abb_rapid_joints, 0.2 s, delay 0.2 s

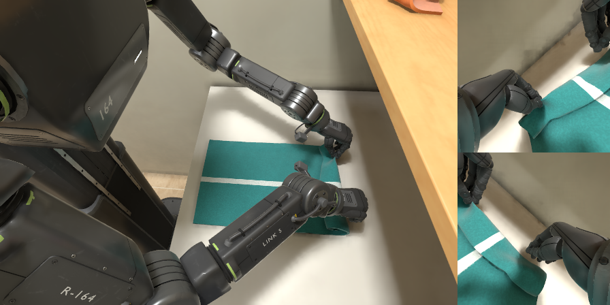R joints 21 12 -48 83 -9 -47 49, 549 -11 846, 22 12 -97, 96 15 24, 0, tips 12 45 102, 18 43 105, 3 40 105, -11 41 102, -23 42 92. L joints 17 28 -40 90 4 -41 43, 552 145 847, 22 -11 -97, -97 11 -24, 0, tips 14 -32 104, 18 -41 105, 3 -41 107, -10 -38 102, -23 -40 92. Torso joints 841. Base. Camera 319 -258 1390, -11 57 -81, 99 12 -5
T_ROB_R: MoveAbsJ [21.2,12.0,-47.6,82.8,-8.6,-46.8,49.4], vmax, fine, tool0;
T_ROB_R: g_MoveTo 0.0;
T_ROB_R: Set_thumb [11.6,45.0,102.1];
T_ROB_R: Set_index [18.3,42.9,105.5];
T_ROB_R: Set_middle [3.0,39.9,105.0];
T_ROB_R: Set_ring [-10.6,40.9,102.4];
T_ROB_R: Set_little [-23.2,42.0,92.0];
T_ROB_L: MoveAbsJ [17.0,28.3,-40.3,89.9,4.3,-40.7,43.1], vmax, fine, tool0;
T_ROB_L: g_MoveTo 0.0;
T_ROB_L: Set_thumb [14.1,-32.4,104.3];
T_ROB_L: Set_index [18.3,-41.0,105.2];
T_ROB_L: Set_middle [2.5,-40.6,106.6];
T_ROB_L: Set_ring [-10.4,-38.0,102.1];
T_ROB_L: Set_little [-23.3,-39.8,92.1];
Set_torso [840.9];
Set_base [0.0,0.0,0.0];

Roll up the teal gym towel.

T_ROB_R: MoveAbsJ [8.6,8.1,-39.5,83.7,-43.8,-29.8,66.8], vmax, fine, tool0;
T_ROB_R: Set_thumb [14.7,56.6,95.7];
T_ROB_R: Set_index [16.3,30.7,100.4];
T_ROB_R: Set_middle [4.0,36.0,102.0];
T_ROB_R: Set_ring [-10.6,41.5,102.5];
T_ROB_R: Set_little [-23.3,44.0,92.1];
T_ROB_L: MoveAbsJ [2.1,19.3,-25.9,90.7,-25.3,-20.8,52.4], vmax, fine, tool0;
T_ROB_L: Set_thumb [19.8,-72.4,77.3];
T_ROB_L: Set_index [13.9,-16.2,90.2];
T_ROB_L: Set_middle [5.1,-26.6,97.8];
T_ROB_L: Set_ring [-10.4,-38.6,102.6];
T_ROB_L: Set_little [-23.1,-40.6,92.0];
